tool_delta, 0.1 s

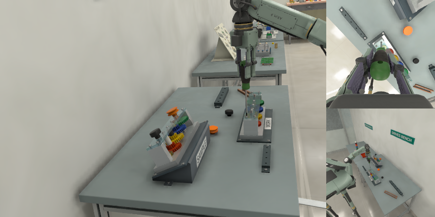R 264 297 1194, 0 100 0, -58 0 81, 33. Base. Camera 568, -4 32 95, 99 11 0

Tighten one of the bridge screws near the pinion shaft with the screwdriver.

R502503503500500557468
